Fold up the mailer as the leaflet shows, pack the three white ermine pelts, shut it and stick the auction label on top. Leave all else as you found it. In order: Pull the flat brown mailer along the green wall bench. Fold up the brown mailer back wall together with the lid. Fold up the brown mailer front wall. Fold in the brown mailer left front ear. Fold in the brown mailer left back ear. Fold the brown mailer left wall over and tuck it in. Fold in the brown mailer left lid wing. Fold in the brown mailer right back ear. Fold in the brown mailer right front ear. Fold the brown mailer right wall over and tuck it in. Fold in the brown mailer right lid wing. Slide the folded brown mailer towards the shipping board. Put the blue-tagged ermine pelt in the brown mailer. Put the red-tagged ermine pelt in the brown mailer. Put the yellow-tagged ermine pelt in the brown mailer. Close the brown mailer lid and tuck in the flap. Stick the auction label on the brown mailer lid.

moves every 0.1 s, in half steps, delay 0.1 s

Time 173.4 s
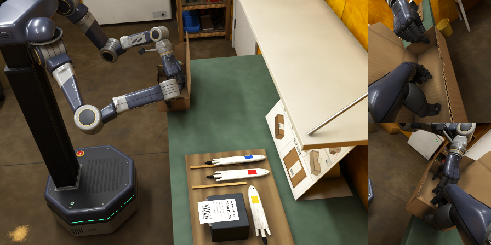C542 R469749555500599515497485599000t516537624i517555624m507547562r490543556l478542551e404711492 L471754594509600502466502594062t515492624i521415625m504415625r488414621l472412609e397736647

R500514503487500501500
R500518503487500501500e509488497
R500520503487500501500
R499520501
hold
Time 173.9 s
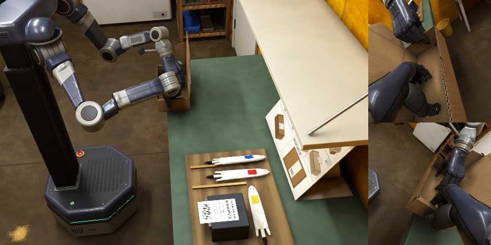C542 R469749555501600504497496600000t516537624i517555624m507546560r490543556l478542551e407708491 L471754594509600502466502594062t514492624i521415625m504415625r488414621l472412609e397735647

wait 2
R499516501t502518493i503485493m500500502
R499512501t500501500i500499500m500500501
Rt500498500i499501500
R499510501t500497500i499502500
Rt500497500i499503500m500500501
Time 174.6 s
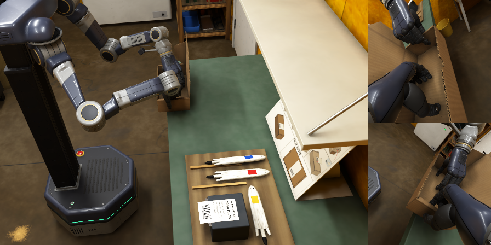C542 R469749555501600504497496600002t516534624i516557624m507546559r490543556l478542551e407708491 L471754594509600502466502594062t514492624i521415625m504415625r488414621l472412609e397736647

Rt500496500i500504500
Rt500496500i500504500m500499502r500500501l500500501
Ri500501500m500499503
Ri500499500
R499506501t500499500i499500500m500500505r500499502l501499502
R500480500501500501500i499502501m499498512r500500503l500499503
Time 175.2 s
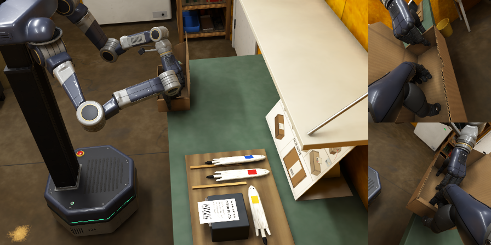C542 R469749555501600504497496600008t515530624i516560624m507545560r490543557l478542552e407708491 L471754594509600502466502594062t514492624i521415625m504415625r488414621l472412609e397736647

R497452500t499497500i499506501m499499515r500498505l501498505
R494436500503500500500i500506501m499497508r500500504
R490436501504502501500t500496500i500506500m500500503r500500502e500476486
R493442496511508503500t500496500i500505500m500500501r500500502l500500502e493482484
R499452490518512505500t500496500
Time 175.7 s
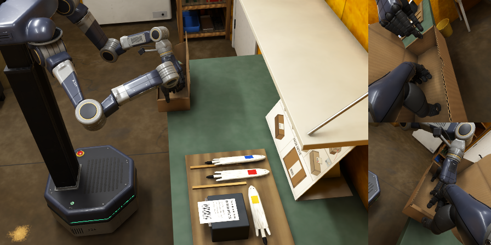C542 R467734554500600509500491600015t515525624i515568625m506543573r490542563l479540558e406703488 L471754594509600501466502594062t514492624i521415625m504415625r488414621l472412609e397736647

R504462485525516506500t500496500i499504500r500500502
R509470483530520508500t500496500i499504500r500500502
R512474483530522508500i500503500r500499501l501499501
R512474483530520508500t500496500i500504500r500499501
R512474483530520508500
